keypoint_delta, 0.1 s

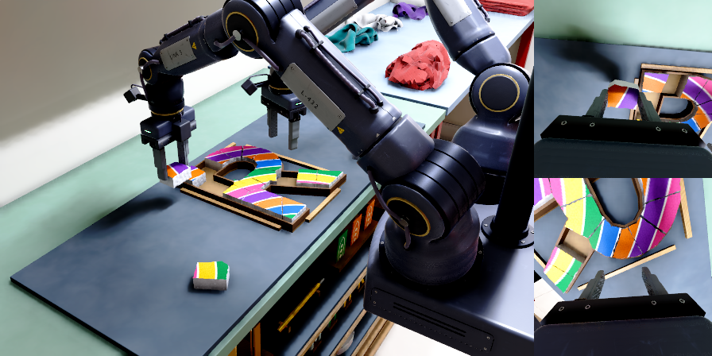R 33 596 1147, 0 100 0, -58 0 82, 67. L -198 581 989, 0 100 0, 57 0 82, 53. Base. Camera 675, 0 52 85, 100 1 0

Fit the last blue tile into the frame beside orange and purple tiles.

R524500563483501490515501508 L511501519479499508524500496 B500500500
